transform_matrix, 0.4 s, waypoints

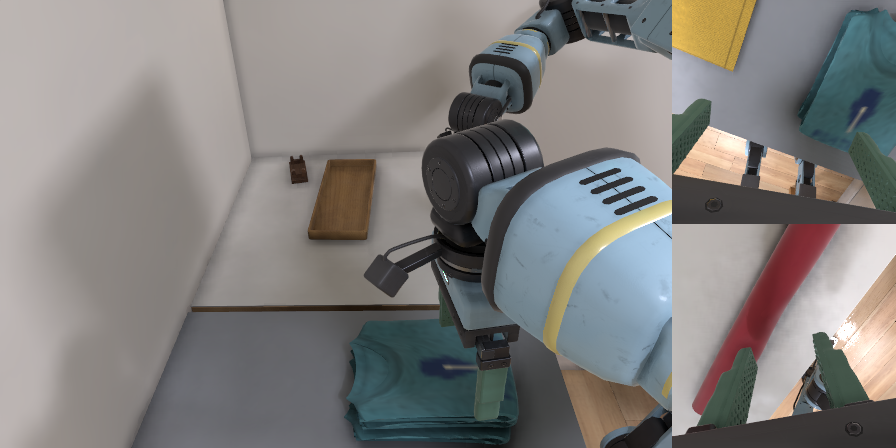R 313 -411 47, -1 1 -100, -83 -55 0, 46. L 484 92 229, 0 0 -100, 0 -100 0, 110. Base. Camera 621 465 656, -5 -83 -56, -99 11 -8
right matrix: 0.550 -0.835 -0.006 0.313 -0.835 -0.550 0.005 -0.411 -0.008 0.002 -1.000 0.047; gripper: 0.046
left matrix: 1.000 0.001 0.001 0.484 0.001 -1.000 0.000 0.092 0.001 0.000 -1.000 0.229; gripper: 0.110
base: 0.000 0.000 0.000

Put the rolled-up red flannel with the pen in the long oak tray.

right matrix: -0.078 -0.997 -0.002 0.330 -0.997 0.078 0.009 -0.413 -0.009 0.002 -1.000 0.053
left matrix: 1.000 0.000 0.001 0.484 0.000 -1.000 0.000 0.092 0.001 0.000 -1.000 0.229
